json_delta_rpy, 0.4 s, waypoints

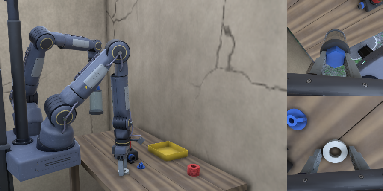R 300 -307 15, 0 0 -100, -76 -65 0, 60. L 412 81 341, 0 0 -100, -72 -70 0, 37. Base. Camera -491 -1358 589, 65 74 -18, 75 -66 -1

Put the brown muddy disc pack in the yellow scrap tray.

{"right": {"position": {"x": 0.4, "y": 0.3, "z": 8.4}, "grip": 0.69}, "left": {"position": {"x": 0.1, "y": 0.0, "z": 0.4}, "grip": 0.25}, "base": {"forward": 0.0, "left": 0.1, "turn_left": 0.0}}
